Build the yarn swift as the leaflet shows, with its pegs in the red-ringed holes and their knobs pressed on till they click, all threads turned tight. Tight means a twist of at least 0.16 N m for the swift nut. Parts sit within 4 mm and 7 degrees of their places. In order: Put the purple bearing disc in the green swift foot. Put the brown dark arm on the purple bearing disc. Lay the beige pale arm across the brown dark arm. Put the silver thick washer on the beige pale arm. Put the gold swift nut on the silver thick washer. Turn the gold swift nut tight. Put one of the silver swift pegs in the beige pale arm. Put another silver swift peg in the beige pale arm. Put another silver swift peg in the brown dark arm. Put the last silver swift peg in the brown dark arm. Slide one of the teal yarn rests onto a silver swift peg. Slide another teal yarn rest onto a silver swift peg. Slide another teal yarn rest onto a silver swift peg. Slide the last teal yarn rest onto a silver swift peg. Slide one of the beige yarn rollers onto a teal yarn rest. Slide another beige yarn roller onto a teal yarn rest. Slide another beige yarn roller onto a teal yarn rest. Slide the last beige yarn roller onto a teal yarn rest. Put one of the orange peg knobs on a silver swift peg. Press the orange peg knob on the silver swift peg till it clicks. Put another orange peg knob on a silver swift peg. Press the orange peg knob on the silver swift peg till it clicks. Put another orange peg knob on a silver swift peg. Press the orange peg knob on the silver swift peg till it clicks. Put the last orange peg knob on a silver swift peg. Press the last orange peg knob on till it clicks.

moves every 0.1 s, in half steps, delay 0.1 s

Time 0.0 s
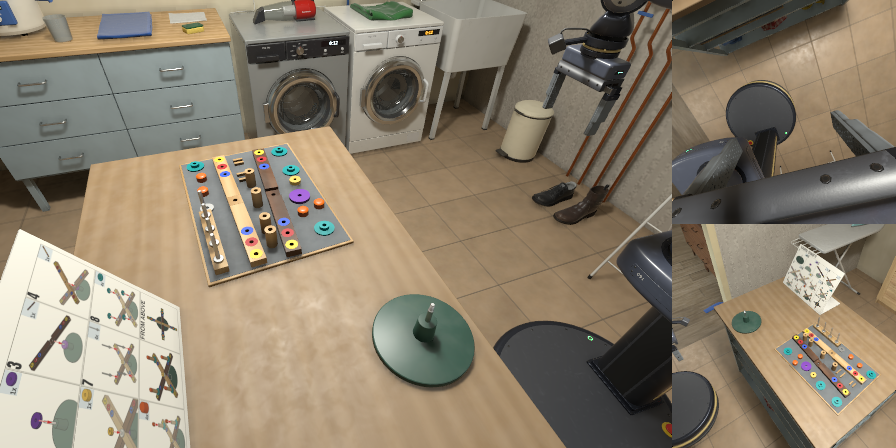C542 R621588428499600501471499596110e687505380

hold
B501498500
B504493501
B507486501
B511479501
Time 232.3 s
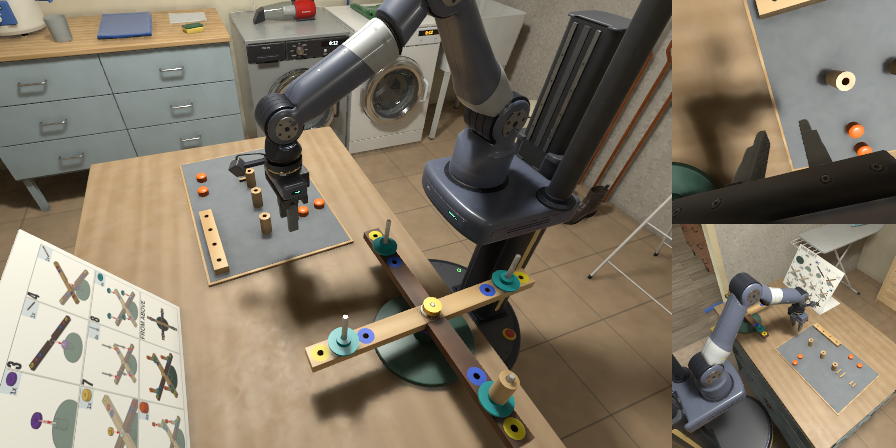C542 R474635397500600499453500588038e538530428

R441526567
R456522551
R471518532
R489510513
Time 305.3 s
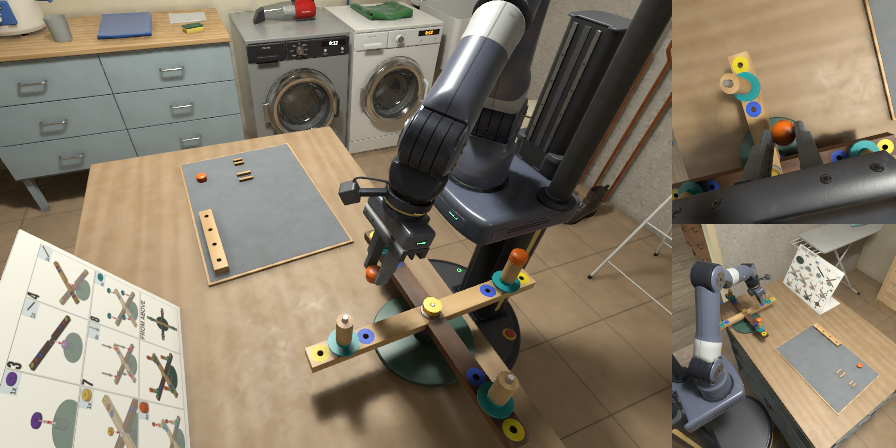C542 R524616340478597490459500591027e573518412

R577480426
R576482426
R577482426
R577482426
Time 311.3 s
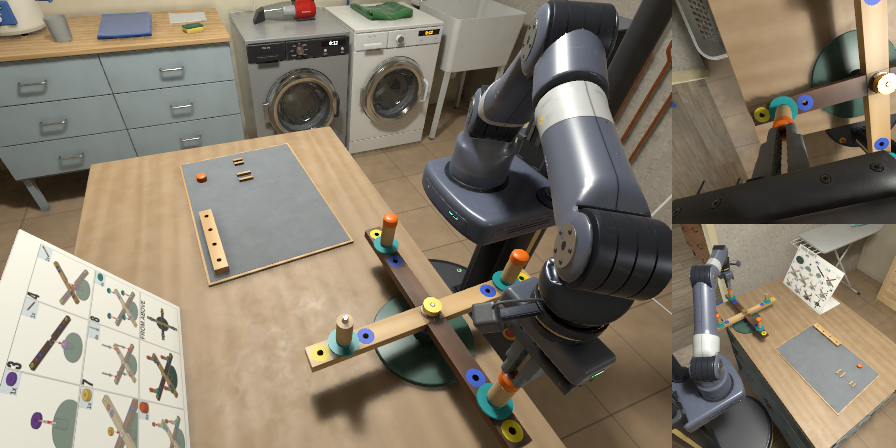C542 R562617303499600502460497592009e580539383

R500512500
R502514499502500501500
R502518499504500501500
R502524501504500501500
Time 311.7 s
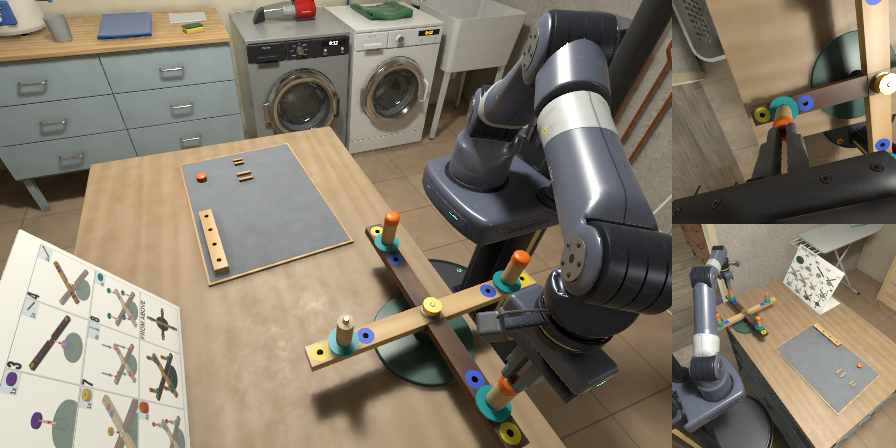C542 R562619302497600505460494591009e580542381

R501528502504500501500
R501534504504500501500
R499538504
R499536504504500499500
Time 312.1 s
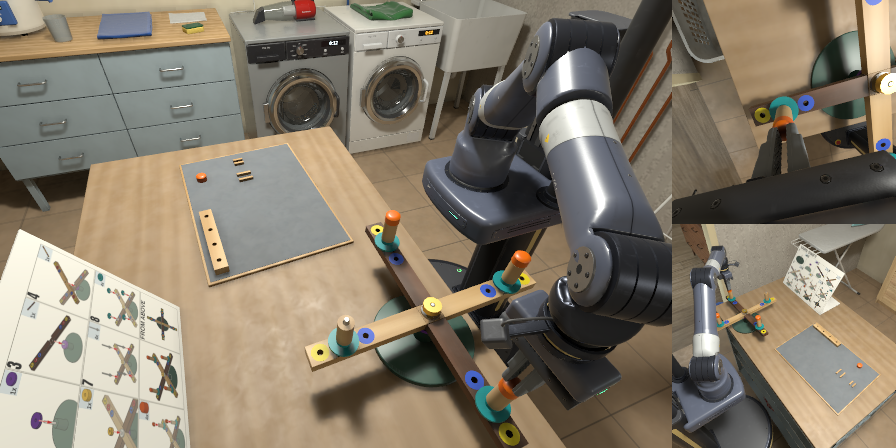C542 R563619302496600506460492591009e581543380

hold
hold
hold
R500526506501500498500
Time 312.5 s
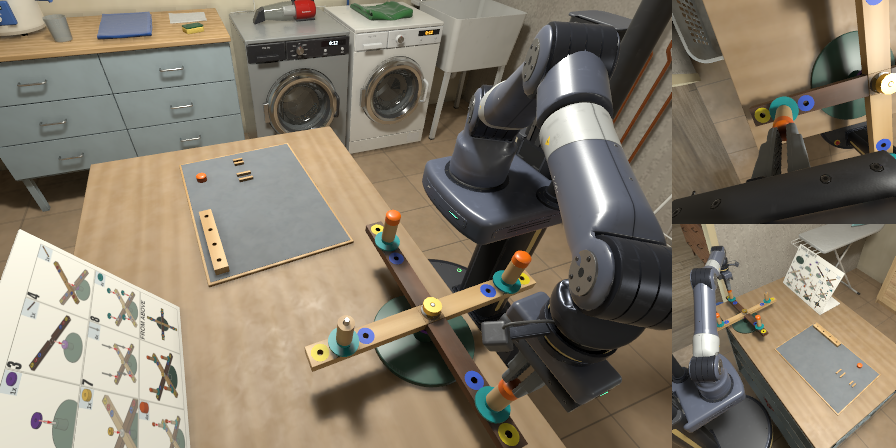C542 R563620302496600507460492591009e580544379

R500520506499500498500
R498514507498500499500
R498508507497500497500
R498502507
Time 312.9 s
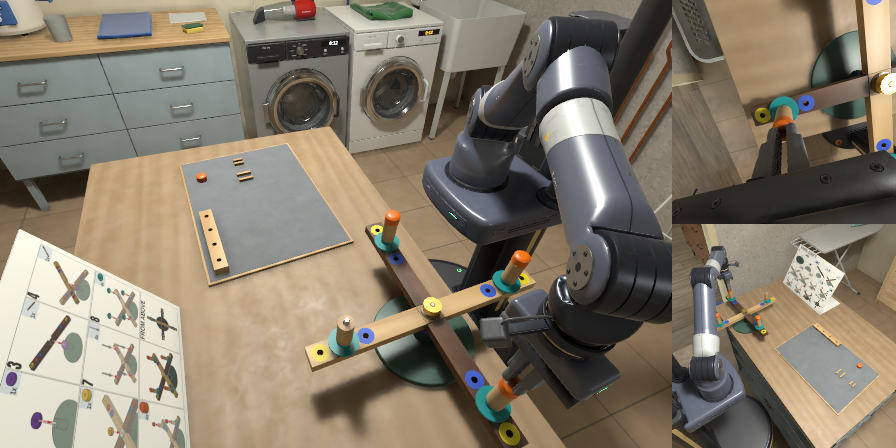C542 R562619302497600505460494591009e580542381

R500498506498500499500
R500494506496500499500
R498492507495500497500
R498492507495500497500
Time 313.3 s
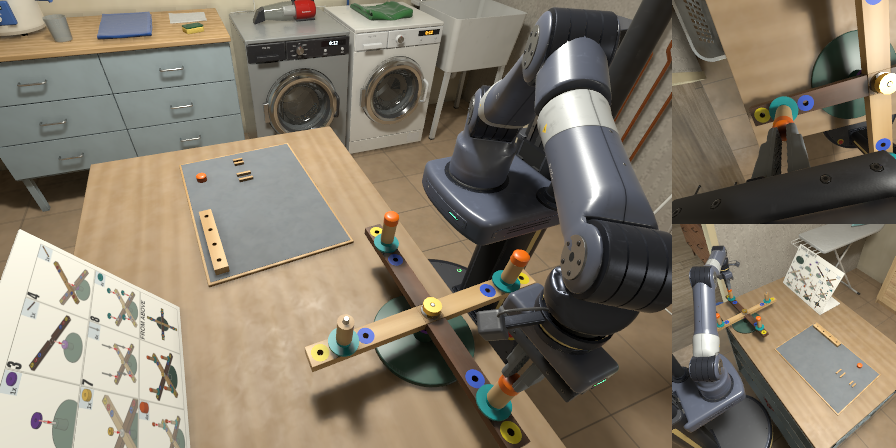C542 R562618303498600503460497591009e580539383

R500492506495500497500
R499492504
R497492505498500499500
R499492504
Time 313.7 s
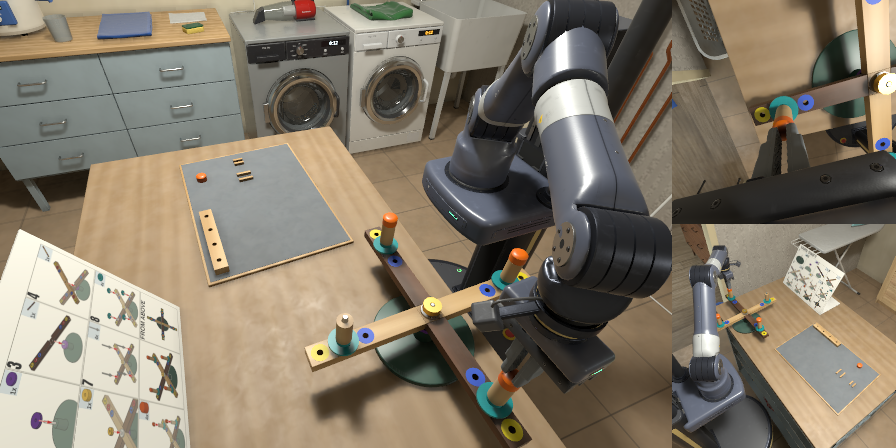C542 R562616304500600500460500592009e580537384

R501492504
R501494502498500501500
hold
hold
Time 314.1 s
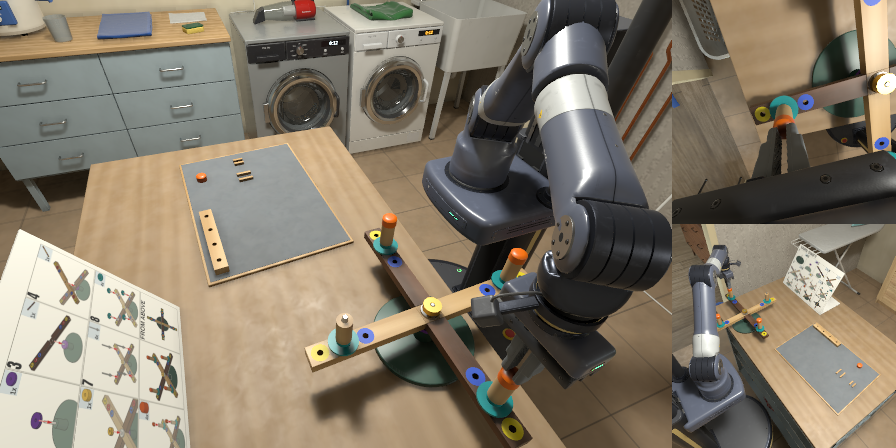C542 R562615304500600499460501591009e580536385

hold
R498484507500500500531
R490470515
R469470537
R446480560499500502500
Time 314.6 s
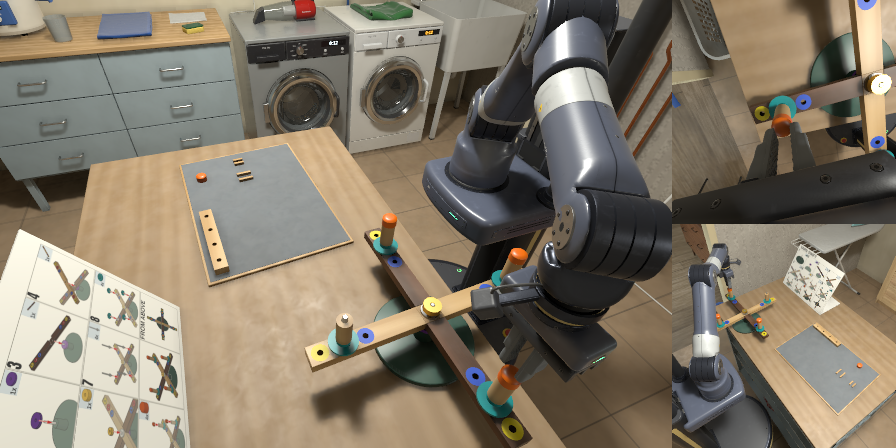C542 R558611307499600499460500592031e579533389

R431490574497500505500
R425498582498500507500
R423504585498498507500
R425508582498498507500
